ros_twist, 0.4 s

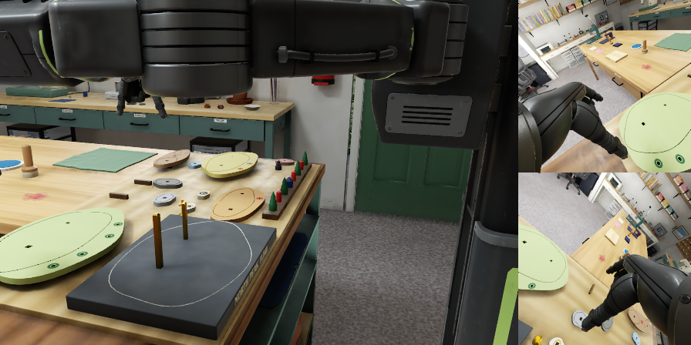R 573 58 229, 0 0 -100, 100 0 0, 60, tips 13 -11 103, 13 88 104, 5 37 63, -8 34 55, -18 33 50. L 643 375 200, -3 -35 -94, -99 13 -2, 60, tips 13 11 103, 13 -88 104, 6 -37 63, -8 -33 56, -18 -33 50. Base. Camera 104 793 366, 28 -91 -30, -96 -29 1

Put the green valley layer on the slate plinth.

right_twist: {linear: {x: 0.002, y: -0.001, z: -0.069}, angular: {x: 0.00, y: 0.00, z: 0.00}}
right_gripper: {position: 0.060}
right_thumb: {thumb_x: 0.000, thumb_y: 0.000, thumb_z: 0.000}
right_index: {index_x: 0.000, index_y: 0.000, index_z: 0.000}
right_middle: {middle_x: 0.000, middle_y: 0.000, middle_z: 0.000}
right_ring: {ring_x: 0.000, ring_y: 0.000, ring_z: 0.000}
right_little: {little_x: 0.000, little_y: 0.000, little_z: 0.000}
left_twist: {linear: {x: -0.001, y: 0.001, z: -0.069}, angular: {x: 0.00, y: 0.00, z: 0.00}}
left_gripper: {position: 0.060}
left_thumb: {thumb_x: 0.000, thumb_y: 0.000, thumb_z: 0.000}
left_index: {index_x: 0.000, index_y: 0.000, index_z: 0.000}
left_middle: {middle_x: 0.000, middle_y: 0.000, middle_z: 0.000}
left_ring: {ring_x: 0.000, ring_y: 0.000, ring_z: 0.000}
left_little: {little_x: 0.000, little_y: 0.000, little_z: 0.000}
cmd_vel: {linear: {x: 0.000, y: 0.000}, angular: {z: 0.000}}
